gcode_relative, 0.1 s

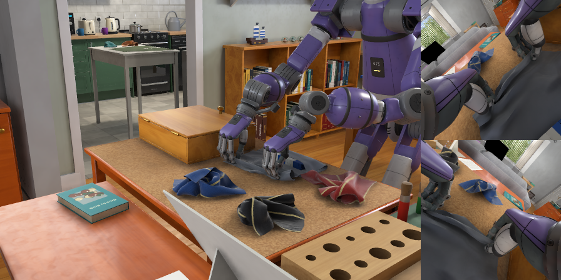R 625 -65 795, 1 0 -100, 99 11 1, 6, tips 15 34 124, 21 56 126, 4 55 125, -12 55 122. L 595 89 794, 1 0 -100, -99 17 -1, 0, tips 16 -50 118, 21 -57 124, 5 -54 122, -13 -56 122. Base. Camera 1370 905 1239, -53 -79 -30, -83 56 -1

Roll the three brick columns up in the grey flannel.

T1 G91 G1 X-1.1 Y0.0 Z0.1 A0.0 B0.0 C0.0 S0.4
T1 M100 (thumb) 0.0 0.9 0.0
T1 M100 (index) 0.0 -1.5 0.1
T1 M100 (middle) 0.0 -1.5 0.0
T1 M100 (ring) 0.0 -1.6 0.1
T2 G91 G1 X-0.8 Y0.0 Z0.3
T2 M100 (thumb) -0.1 -1.8 -0.6
T2 M100 (index) -0.5 1.8 -0.4
T2 M100 (middle) -0.3 2.4 -0.6
T2 M100 (ring) 0.0 1.3 0.0
